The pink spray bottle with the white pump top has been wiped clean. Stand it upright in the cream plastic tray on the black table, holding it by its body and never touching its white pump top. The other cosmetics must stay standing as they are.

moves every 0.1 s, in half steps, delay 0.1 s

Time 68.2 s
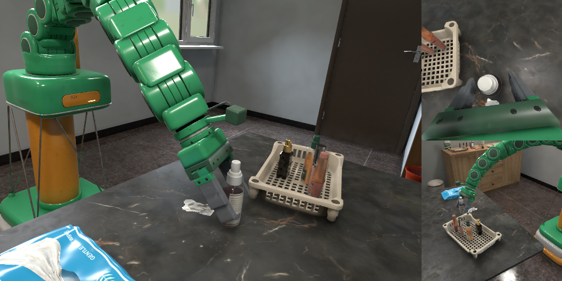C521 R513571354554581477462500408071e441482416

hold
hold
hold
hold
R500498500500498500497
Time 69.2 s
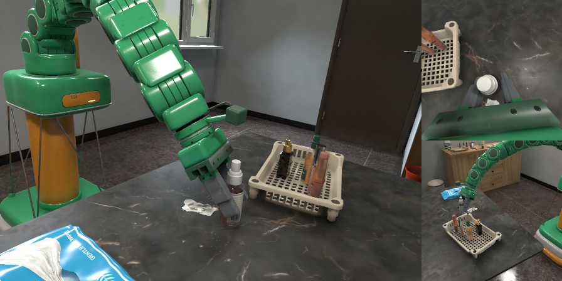C521 R513571354554581478462500407040e441482416

R499488498500502500496
R500474500
R498454501
R498438501
R503420501500500500505
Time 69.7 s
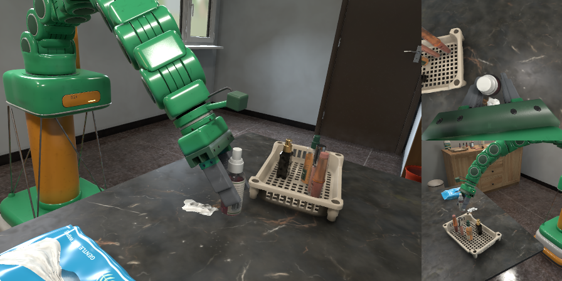C521 R512562354554581477461500408040e439475417

R509408505500502500500
R522412519500504500500
R537428534500508500500
R555458550500510500500
R568484560500510500500
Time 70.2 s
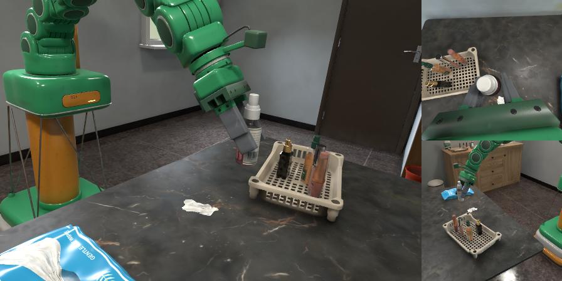C521 R521542361553581474456500410040e443461425

R572502564500510500500
R571510561500510500500
R560514552499508498500
R547514542499506498500
R532510532
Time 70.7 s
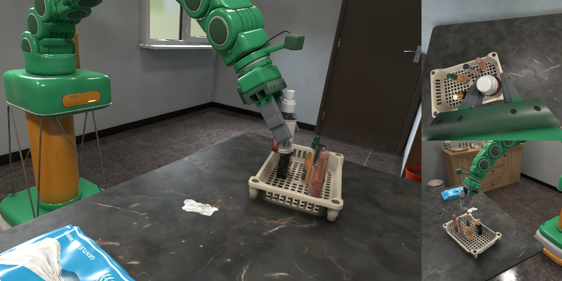C521 R538544376551581469449500414040e457463437

R520508520
R510504509
R503502503
hold
hold
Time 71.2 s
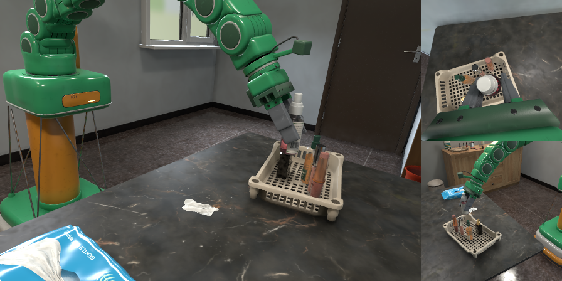C521 R541546379551581469449500414040e459464439

hold
R500510500
R500526500
R500546500
R500562500
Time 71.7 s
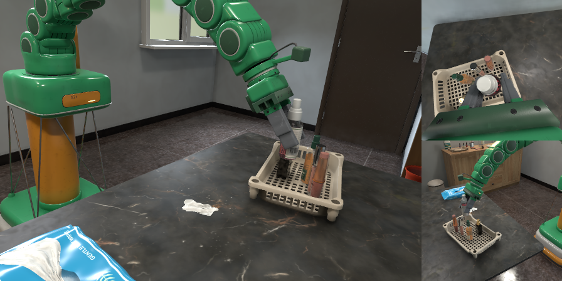C521 R541551378551581470449500414040e460467438

R501568502500500500500
R501564502
R500550500
R500534500
R500524500
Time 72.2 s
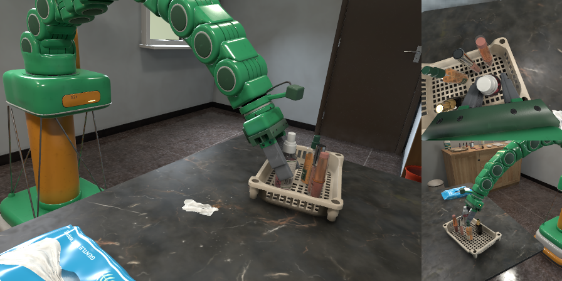C521 R541566378550581470449500414040e462477437

R498518501
R498510501
hold
hold
R500502500500500500514
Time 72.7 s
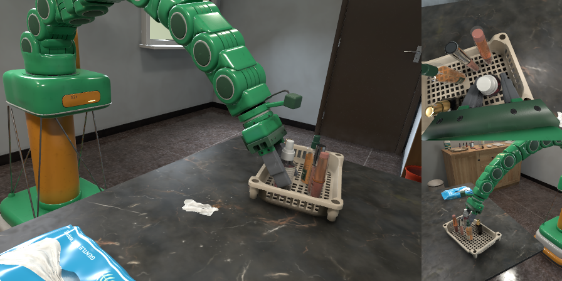C521 R541569379551581469449500414040e462480437

hold
hold
hold
R496494502
R492484506
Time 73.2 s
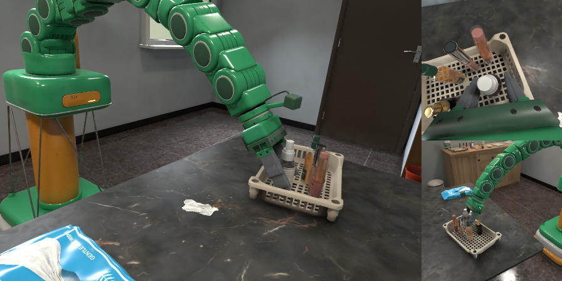C521 R541569379551581469449500414054e462479437

R486470508
R481458511
R473442514
R467428519
R462424523
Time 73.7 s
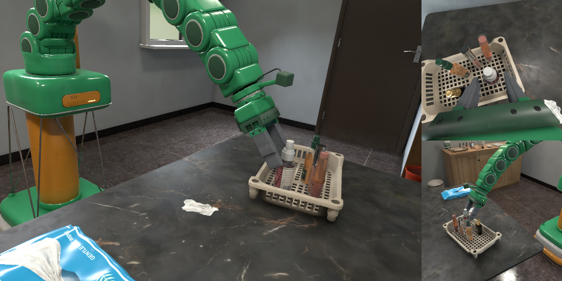C521 R534556383551580469449500414054e456465439

R463416521
R465424520
R471430519
R476446515
R483462510
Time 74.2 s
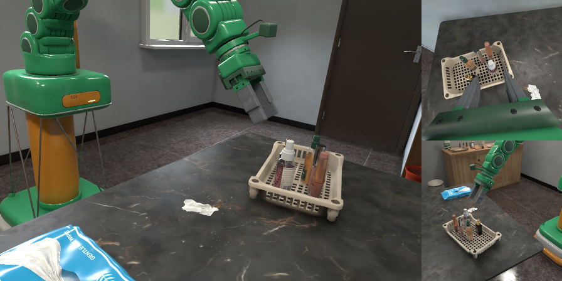C521 R526537388551580469449500414054e446446444

R489480505
hold
hold
hold
hold
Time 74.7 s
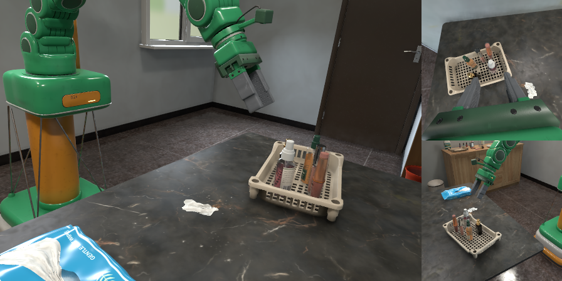C521 R525534388551581469449500414054e445444445

hold
hold
hold
hold
hold
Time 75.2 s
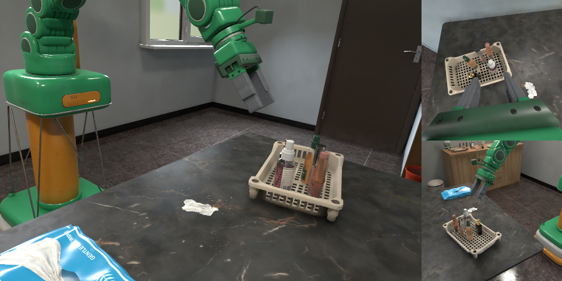C521 R525534388551581470449500414054e445444445

done
